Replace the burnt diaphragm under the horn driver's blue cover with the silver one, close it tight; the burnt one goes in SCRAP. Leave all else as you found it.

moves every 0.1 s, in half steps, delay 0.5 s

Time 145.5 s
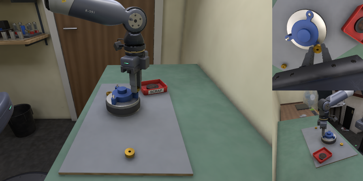C527 R497570386500600499556501583023e420479376

R498500500502606499500
R498500500502606500500
R498500500502606500500
R498500500500592500500
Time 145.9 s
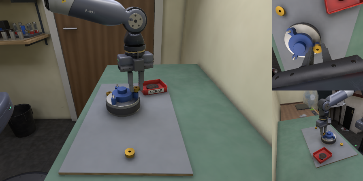C527 R497570386500600500598500518023e420479375

R500500500500578500500
R500500500500546500500
R500500500500516500500
hold
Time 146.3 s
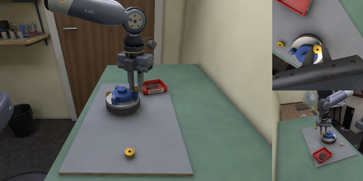C527 R497570386500600500581500441023e419479375

hold
R500500500500496500513
R500500500500486500500
R498498500500462498500
